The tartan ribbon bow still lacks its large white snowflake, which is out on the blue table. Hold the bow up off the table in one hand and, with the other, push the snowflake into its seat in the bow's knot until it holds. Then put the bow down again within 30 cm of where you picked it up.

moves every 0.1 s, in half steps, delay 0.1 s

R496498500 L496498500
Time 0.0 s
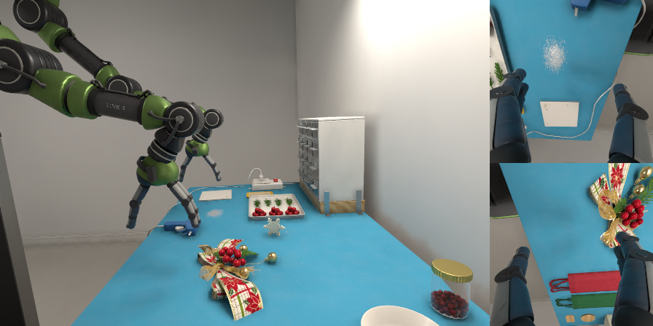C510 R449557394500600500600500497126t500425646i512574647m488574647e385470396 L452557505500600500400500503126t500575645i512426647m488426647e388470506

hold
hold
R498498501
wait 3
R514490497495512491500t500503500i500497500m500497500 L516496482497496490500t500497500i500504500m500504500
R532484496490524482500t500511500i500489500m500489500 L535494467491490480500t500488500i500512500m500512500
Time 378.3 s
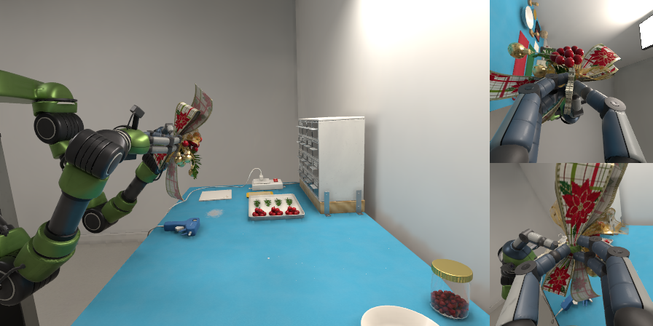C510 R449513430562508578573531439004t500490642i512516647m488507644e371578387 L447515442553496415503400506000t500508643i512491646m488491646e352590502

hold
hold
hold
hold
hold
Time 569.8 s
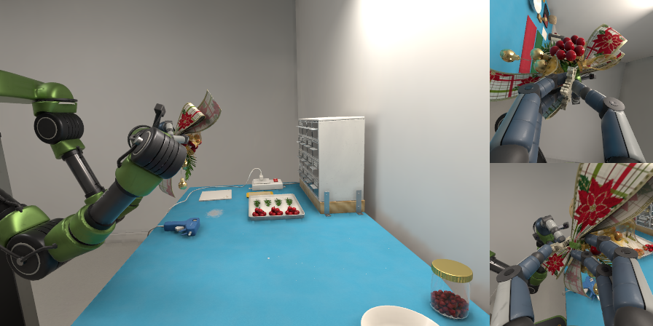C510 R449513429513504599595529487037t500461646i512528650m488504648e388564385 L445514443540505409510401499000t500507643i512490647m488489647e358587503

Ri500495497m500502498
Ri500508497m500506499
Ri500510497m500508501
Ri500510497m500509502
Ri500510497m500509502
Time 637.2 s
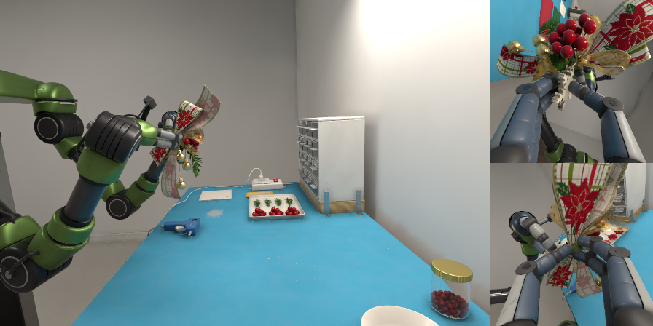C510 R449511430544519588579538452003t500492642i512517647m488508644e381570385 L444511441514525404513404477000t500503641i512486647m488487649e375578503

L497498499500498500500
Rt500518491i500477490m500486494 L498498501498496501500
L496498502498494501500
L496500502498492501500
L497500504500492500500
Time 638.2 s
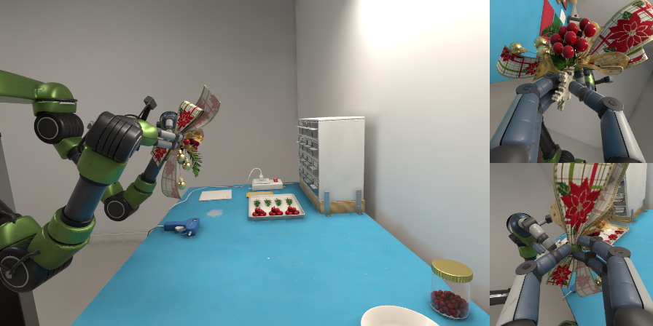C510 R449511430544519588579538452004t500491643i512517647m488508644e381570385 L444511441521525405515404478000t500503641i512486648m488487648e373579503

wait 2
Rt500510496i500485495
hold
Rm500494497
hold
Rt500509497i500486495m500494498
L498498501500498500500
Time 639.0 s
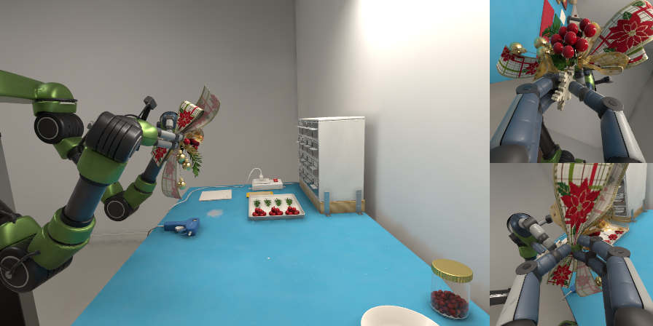C510 R449511430544519588579538452005t500491643i512517648m488508644e381570385 L444511441521525405515404478000t500503641i512486648m488487648e373579503

Rm500494498
Rt500508497 L496498502500496500500
Rt500507497i500487495m500495498 L496498502500494500500
Rt500506498i500488496m500496499
Rt500505498m500497499
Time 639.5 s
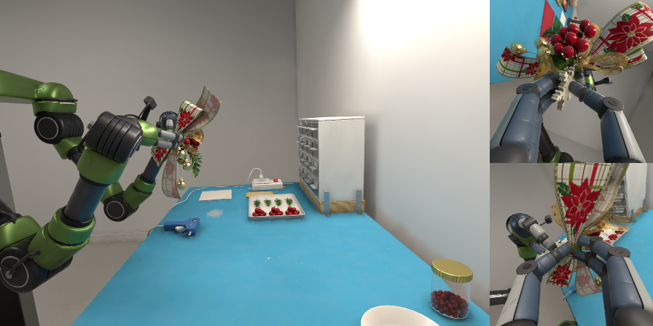C510 R449511430543519588579538452005t500491643i512517648m488508645e381570385 L444511442523525406516404478000t500503641i512487648m488487648e373580503

Ri500489496
Rt500505498
Rt500504498m500498499
Ri500490496
Rt500504499
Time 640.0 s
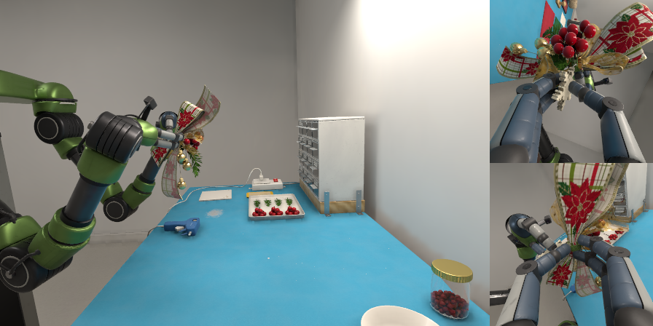C510 R449511430543519588579538452006t500490644i512517648m488509645e381570385 L444511442523525406516404478000t500503641i512487648m488487648e372580503

Rt500506498i500489496m500497499
Rt500507498i500488496m500496499
hold
hold
Rt500506498i500489496m500497499
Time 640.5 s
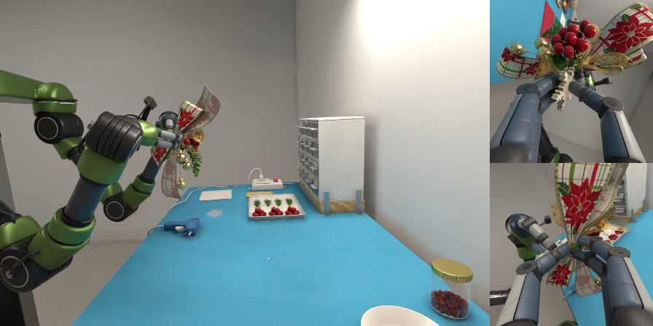C510 R449511430543519588579538452005t500490644i512517648m488508645e381570385 L444511442523525406516404478000t500503641i512487648m488487648e372580503

Rt500504498m500498499
Rt500503499i500490497
Ri500491497m500499500
hold
hold
Rt500503499
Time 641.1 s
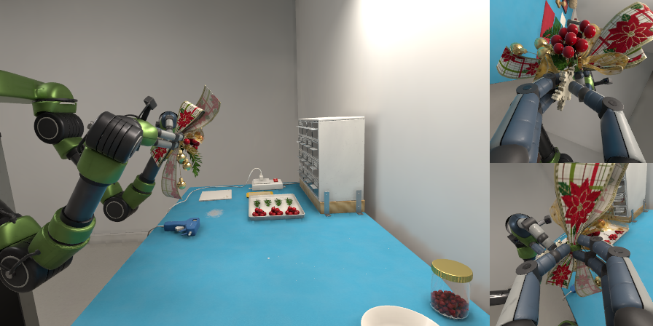C510 R449511430543519588579538452006t500490644i512517648m488508645e381570385 L444511442523525406516404478000t500503641i512487648m488487648e372580503

Ri500492497
Rt500502499m500500499
Rt500501500i500493498m500501500
Rt500496501i500497498m500505501
Rt500493501i500500498m500509501
Rt500492501i500500499m500509502
Rt500493501i500500499m500511502
Rt500493501m500510502
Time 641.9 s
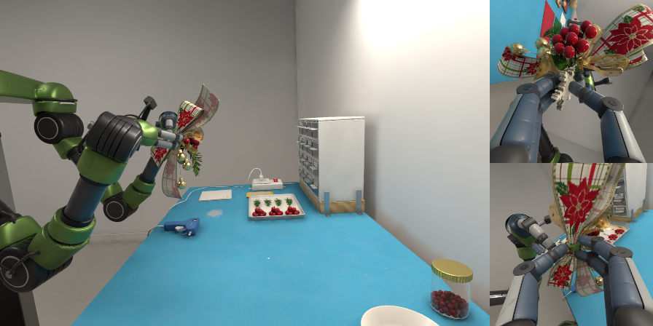C510 R449511430543519588579538452013t500486644i512519647m488512645e381570385 L444511442523525406516404478000t500503641i512487648m488487648e372580503

Rt500492502m500511502
Ri500499499
R496498500t500493502
R494498497m500503501
R492496489m500501501
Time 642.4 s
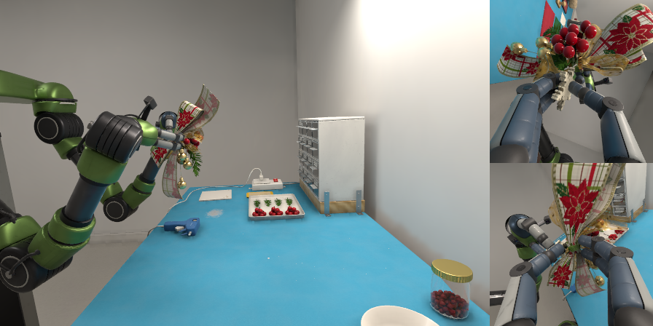C510 R449511430544519588579538452023t500480646i512519646m488522647e381570385 L444511442523525406516404478000t500503641i512487648m488487648e372580503

R488494482i500498500m500500501
R481492469t500499500m500498500
R474488457t500502499i500499500m500496499 L498498501
R465484432t500504499m500496499
R457480408502502499500
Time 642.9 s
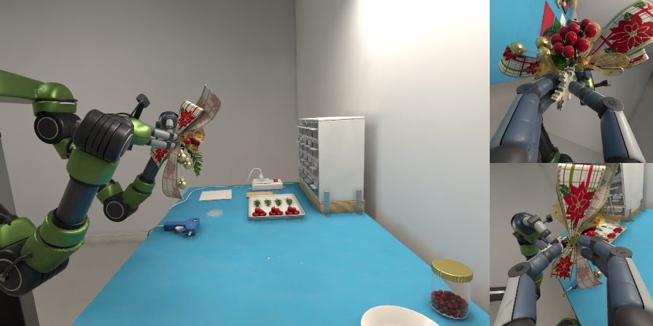C510 R446510425544519588579538452024t500477646i512517646m488520647e381570382 L444511442523525406516404478000t500503641i512487648m488487648e372580503

R452478387504506500500t500503500
R454480377509514500500i500501500
R462484375513522500500m500499500
R472490377521530500500
R476494376525534500500
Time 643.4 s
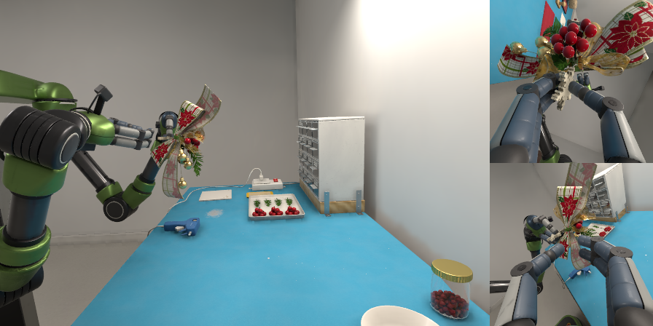C510 R438506402551515585575541448020t500481646i512518646m488518647e375571371 L444511442523525406516404478000t500503641i512487648m488487648e372580503

R481496376527538499500
R482496375527540499500
R483496377527540499500
R483496377529540498500
R484496379529540498500
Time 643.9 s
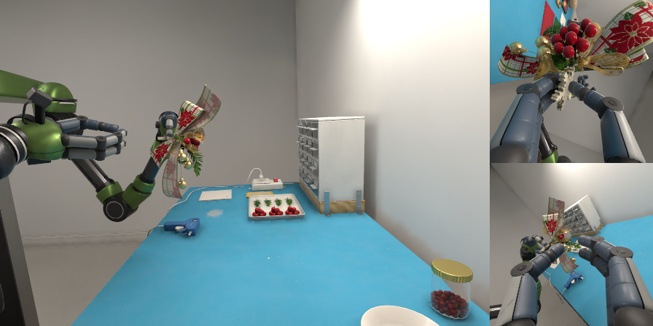C510 R435505379569502572562550439020t500481646i512518646m488518647e362577364 L444511442523525406516404478000t500503641i512487648m488487648e372580503

R484496379528542501500
R484494379528542501500
R487496405521532500500
R492496443513520500500
hold
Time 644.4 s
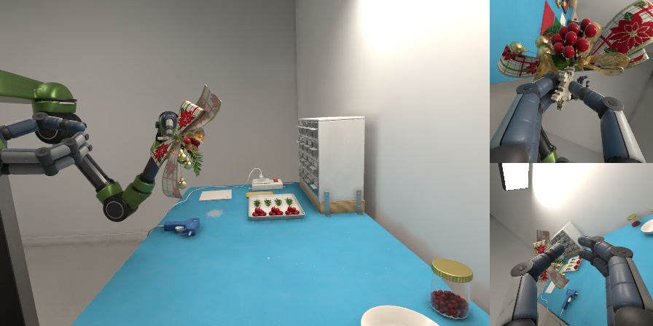C510 R433505353587490548543562435020t500481646i512518646m488518647e351581361 L444511442523525406516404478000t500503641i512487648m488487648e372580503

R498498496
hold
hold
hold
hold
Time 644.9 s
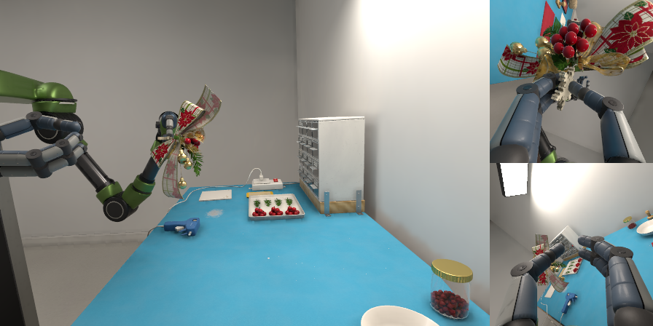C510 R433504351588489546542564435020t500481646i512518646m488518647e350581361 L444511442524525406516404478000t500503641i512487648m488487648e372580503

R497498504
hold
hold
hold
hold
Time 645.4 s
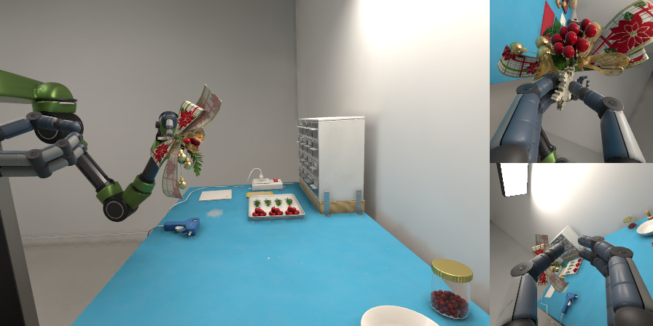C510 R433504351588489546542563435020t500481646i512518646m488518647e350581361 L444511442524525406516404478000t500503641i512487648m488487648e372580503

L509508491513500495500
L518518479527502490500
R497498504 L528524467539502483500
L532526462542502482500
L532528462544502481500
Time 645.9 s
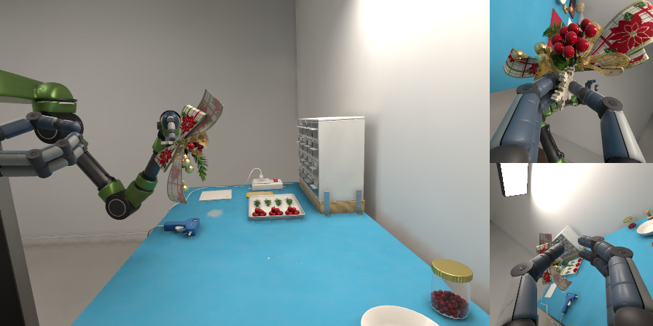C510 R433505351588489546542563435020t500481646i512518646m488518647e350581361 L447515438525537410511407465000t500503641i512487648m488487648e376577502

L530528463545502482500
L530528463545502482500
L530526463545502482500
L532528462544502481500
L530528463544502481500
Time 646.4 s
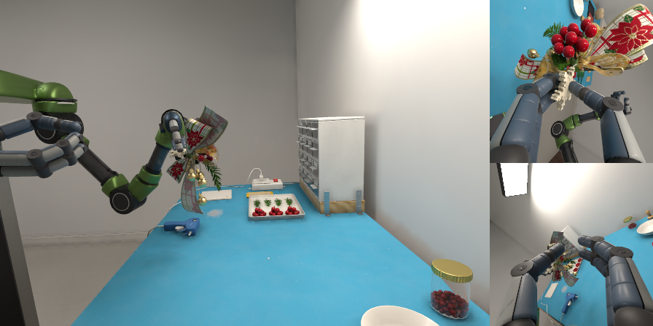C510 R433505351588489546542563435020t500481646i512518646m488518647e350582361 L454521430529559425499422438000t500503641i512487648m488487648e384570495

L529528461546502480500
L529526461544502481500
L531528460545500482500
L531530460545500482500
L531530460544502481500
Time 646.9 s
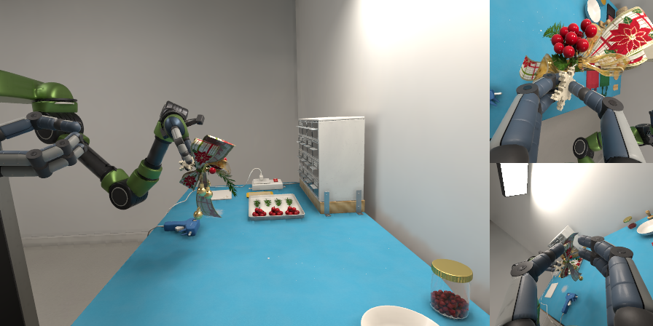C510 R433505351588489546542563435020t500481646i512518646m488518647e350582361 L461528422537575445489445417000t500503641i512487648m488487648e389563486

L529530461544502481500
L529528461544502481500
L531528460544502481500
L531530460544502481500
L531530460544502481500
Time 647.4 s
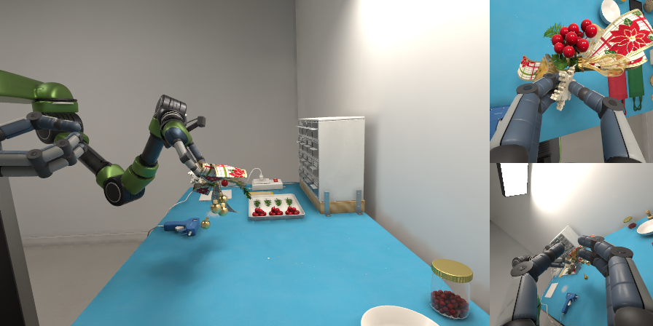C510 R433505351588489546542563435020t500481646i512518646m488518647e350582361 L468534415547583469482475405000t500503641i512487648m488487648e391556476

L529530461544502481500
L528530460546502480500
L528530460544502481500
L526530461544502481500
L524532464542502482500
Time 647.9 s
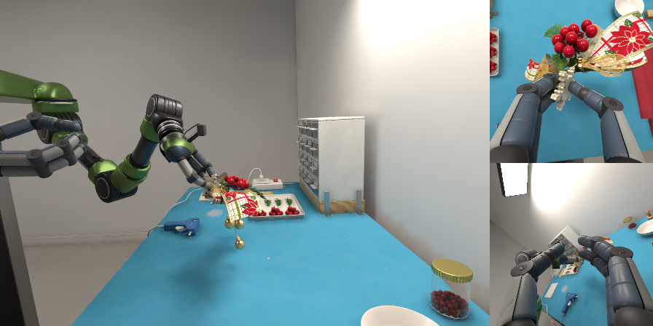C510 R433505351588489546542563435020t500481646i512518646m488518647e350582361 L475541407558581494480508402000t500503641i512487648m488487648e390549465

L517536468539502483500
L501542477531500486500
L485548485522500490500
L466554496514500492500
L455558504
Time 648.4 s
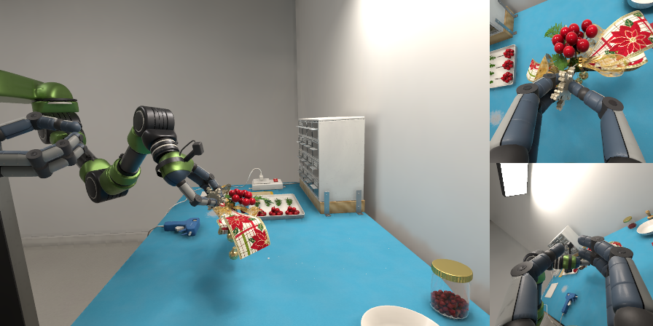C510 R433505351588489546542564435020t500481646i512518646m488518647e350582361 L477550402565575512481532407000t500503641i512487648m488487648e386547457

L447562508
L447562511
L453562510
L456560508
L463558507
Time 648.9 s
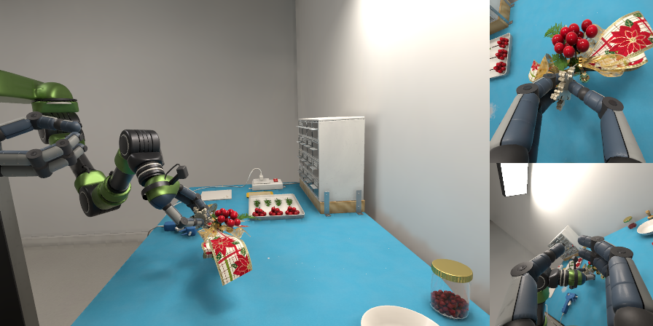C510 R432504351588489546542563435020t500481646i512518646m488518647e350582361 L467562403567573513481534408000t500503641i512487648m488487648e378559460

L465558507
L467556506
L467556506
L467556506
L468556508
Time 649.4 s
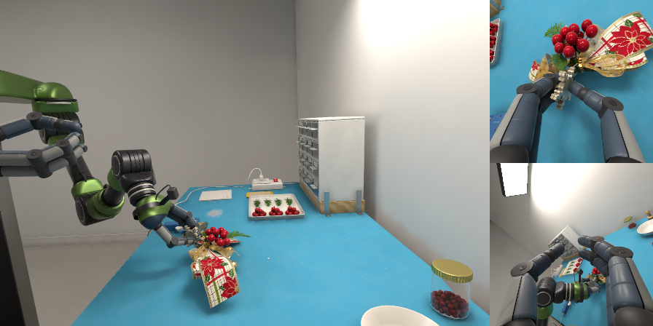C510 R433505351588489546542563435020t500481646i512518646m488518647e350582361 L461574404567573514481534408000t500503641i512487648m488487648e371567463

L478538505
L486520503
hold
hold
hold
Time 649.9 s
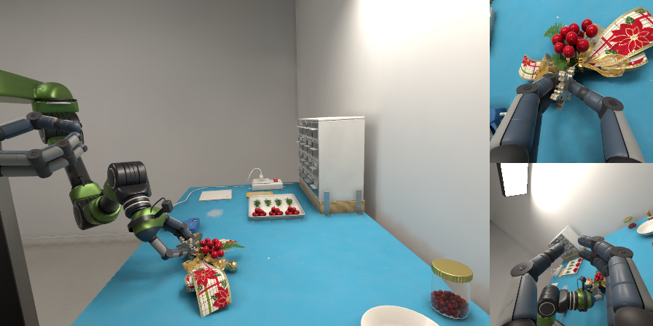C510 R432504351588489546542563435020t500481646i512518646m488518647e350582361 L457580404567573514481534408000t500503641i512487648m488487648e367572466

L499498503
hold
L500498504
hold
hold
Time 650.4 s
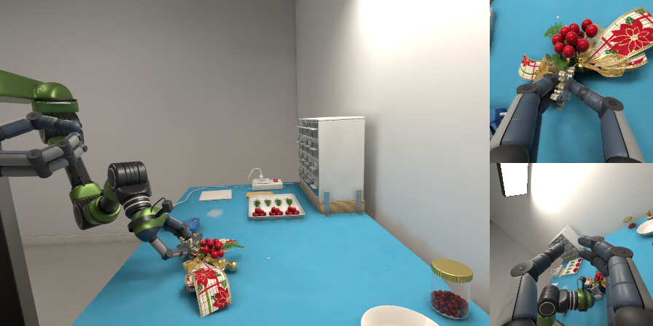C510 R433505351588489546542563435020t500481646i512518646m488518647e350582361 L457580404567573514481534408000t500503641i512487648m488487648e367572466

L499498503
hold
hold
L487498505
L473498505
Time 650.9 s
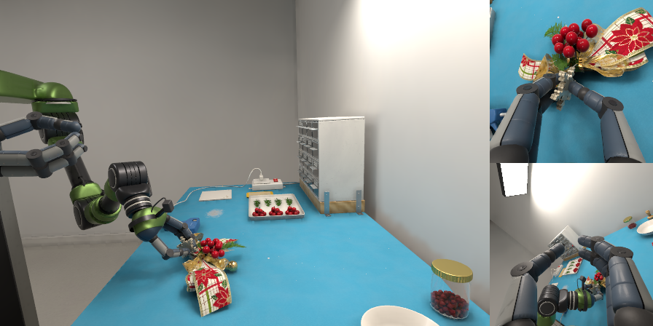C510 R433505351588489546542563435020t500481646i512518646m488518647e350582361 L458580405567573514481534408000t500503641i512487648m488487648e367572466

L461498508
L455498509
L453500510
L452502508
L455506509
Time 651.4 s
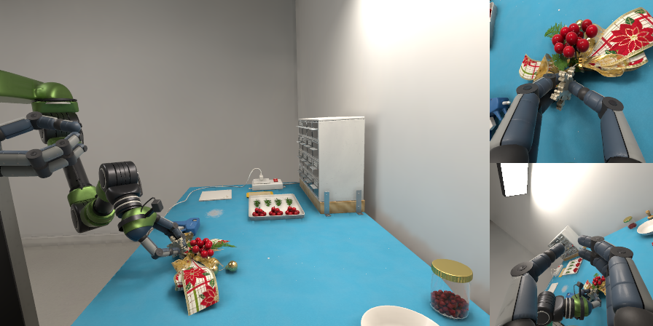C510 R432504351588489546542563435020t500481646i512518646m488518647e350582361 L451580406567573513481534408000t500503641i512487648m488487648e363575468

L461508508
L467512506
L472512504
L477514503
L482512505
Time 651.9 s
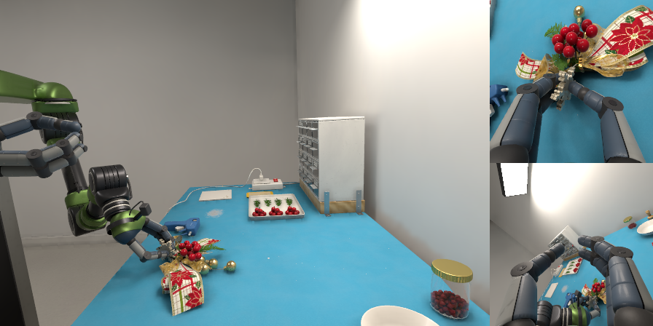C510 R433505351588489546542563435020t500481646i512518646m488518647e350582361 L444582407567573513481534408000t500503641i512487648m488487648e358579470

L489508504
hold
hold
hold
hold
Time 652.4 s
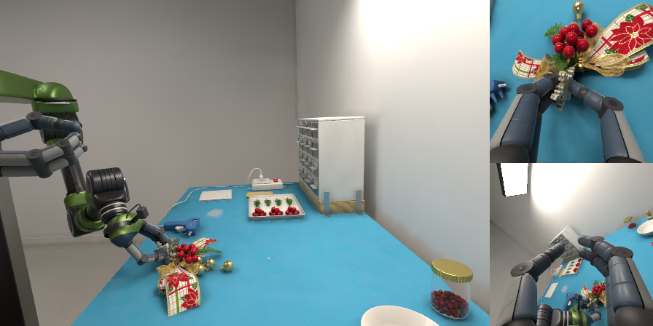C510 R433505351588489546542563435020t500481646i512518646m488518647e350582361 L442584407567573514481534408000t500503641i512487648m488487648e356580471

L498502501
L499504503
L499506503
L497506504
hold
hold
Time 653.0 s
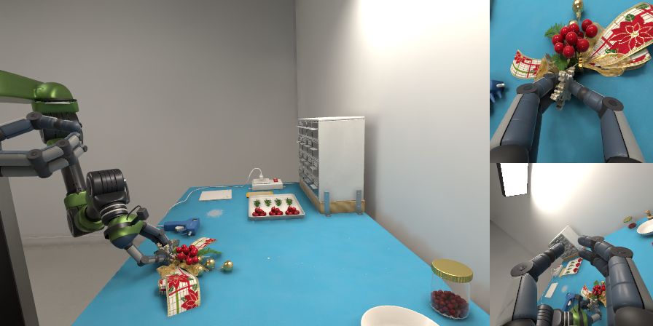C510 R433505351588489546542563435020t500481646i512518646m488518647e350582361 L442585407566573514481534408000t500503641i512487648m488487648e356580471

hold
hold
L498498501
hold
L497498499
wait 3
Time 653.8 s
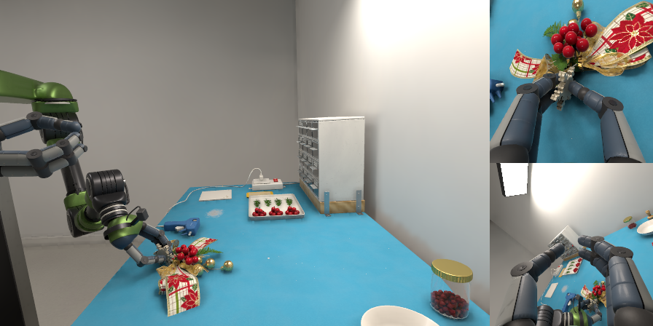C510 R433505351588489546542563435020t500481646i512518646m488518647e350582361 L441585407567573514482534408000t500503641i512487648m488487648e356580471

Lt500480488i500526486m500526486
Lt500495497i500513493m500513492
Lt500514503i500497498m500497497
Lt500520505i500491499m500491499
Lt500522504i500489499m500489499
Lt500514502i500491500m500491500
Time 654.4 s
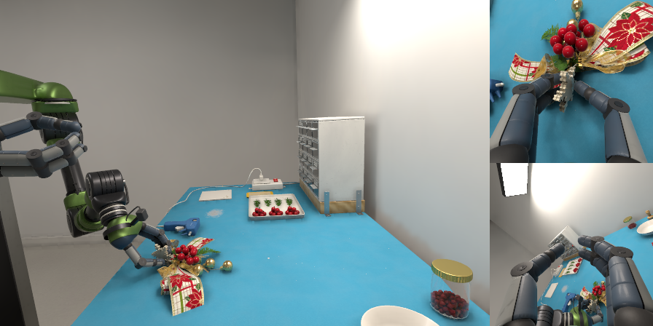C510 R432505351588489546542564435020t500481646i512518646m488518647e350582361 L441585407567573514481534408017t500517644i512483646m488483646e356580471

Lt500504500i500496500m500496500
Lt500499500
Li500501500
Lm500501500
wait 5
L496494502
L491488505
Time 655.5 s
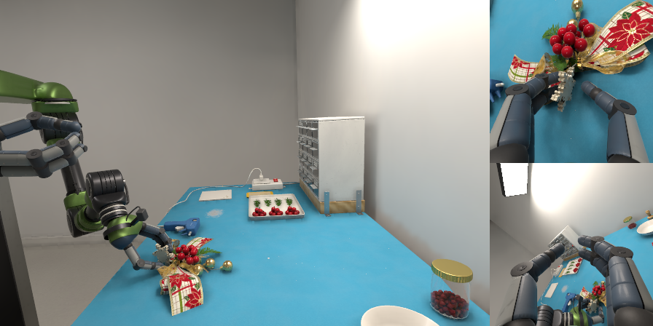C510 R433505351588489546542563435020t500481646i512518646m488518647e350582361 L441585407567573514481534408029t500524645i512478646m488477646e356580471

L486478508
L481468511
L475460513
L467448515
L460436519
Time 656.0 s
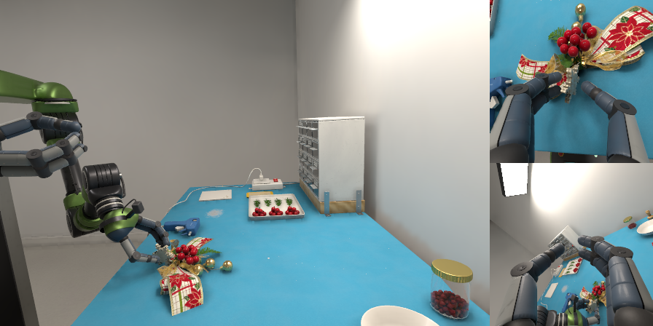C510 R433505351588489546542563435020t500481646i512518646m488518647e350582361 L438580409567573513481534408029t500524645i512478646m488477646e356580471

L452422524
L446408530
L443402538
L444400548
L449404562
